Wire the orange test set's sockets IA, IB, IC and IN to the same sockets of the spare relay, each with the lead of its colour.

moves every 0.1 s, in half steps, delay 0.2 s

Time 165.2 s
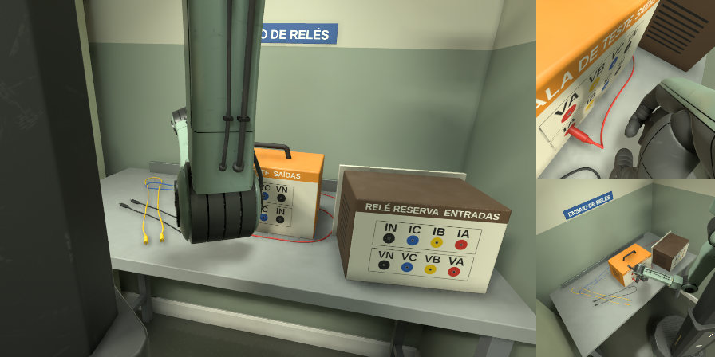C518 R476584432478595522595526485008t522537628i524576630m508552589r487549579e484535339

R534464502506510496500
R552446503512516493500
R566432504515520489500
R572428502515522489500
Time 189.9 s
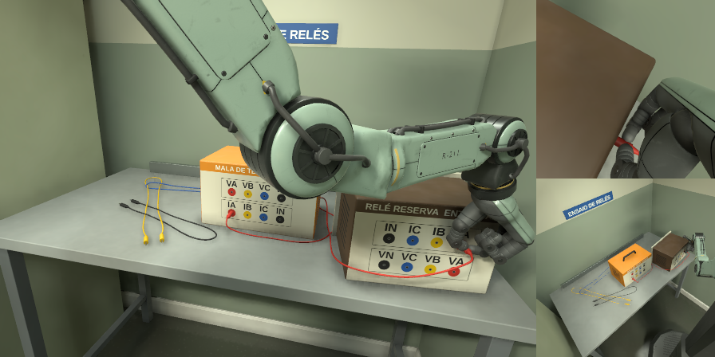C518 R602577380476594525596526494000t523543628i525566631m508555575r486552568e507514330

R501498524
hold
hold
R500500506t503517490i504482488
R500498492t501506497i501493496
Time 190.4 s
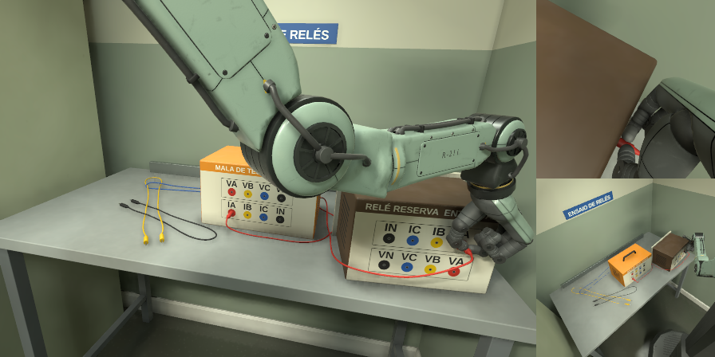C518 R602577381476594525596526494000t521543628i525566631m508555575r486552568e507514330

R499490488t500499500i499500500
R501480484i500501500
R504470472498500500500t499499500
R508466461t500499499i500501499
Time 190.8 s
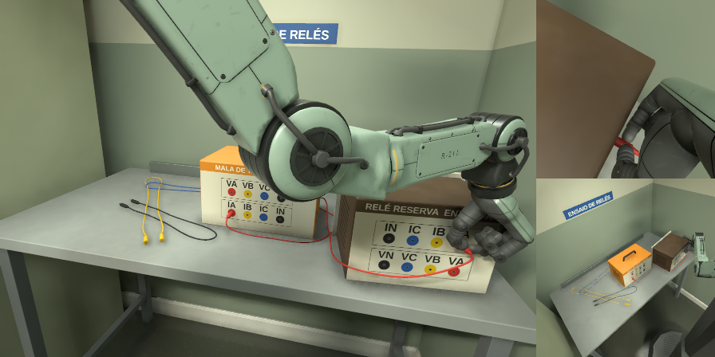C518 R602576380476594525596526495000t522542628i524567632m508555575r486552568e506515329

R505472452t500495500i499506499m500499506r500498505
R501478446t501493500i499508499m500499507r500497508
R497486454t500495501i499507500m500497509r500497508
R496492466t501499501m500499509r500499507
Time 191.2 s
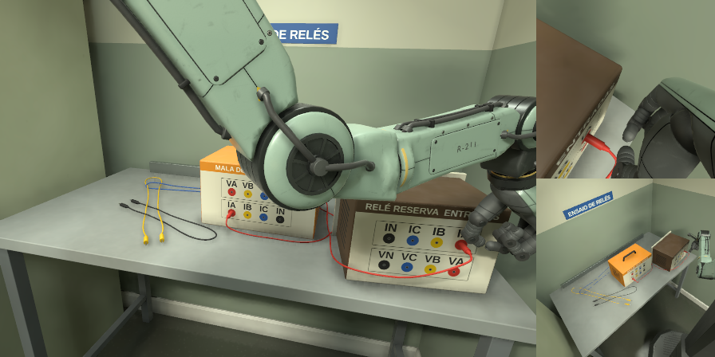C518 R603569371477594525596526494004t521539628i524570630m508554578r487550570e506516326

hold
R500498496r500500503
Rm499500502
hold
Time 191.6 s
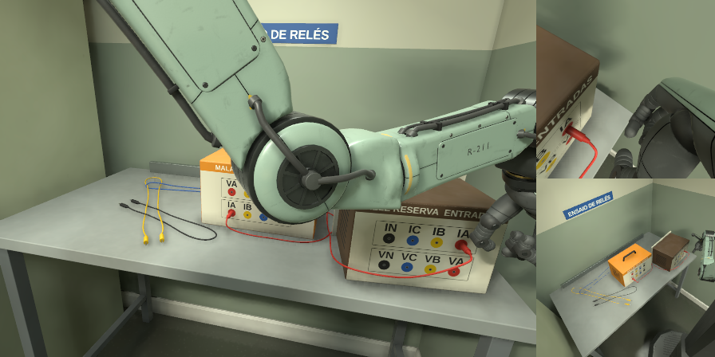C518 R602567364476594525596526494008t522537629i523576631m508552588r487548579e504518322

R496498502500498500500t500498500i500502500
R478488505502492500500t500495500i500505500
R457478513506482498500t500491501i499508500
R433466518508472498500t500492501i499507499
